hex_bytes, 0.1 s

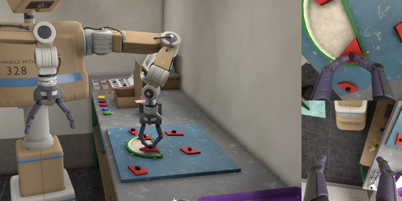R -327 444 1160, 0 100 0, 93 0 37, 126, tips 0 -74 146, 0 74 147. L 7 633 1462, 0 100 0, 99 0 -17, 9, tips 0 12 145, 0 -13 146. Base. Camera 693, 0 29 96, 100 -1 0

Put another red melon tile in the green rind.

8008008008008008000008008008008008008007FE80380580380080EFFF800800800800800800800800800
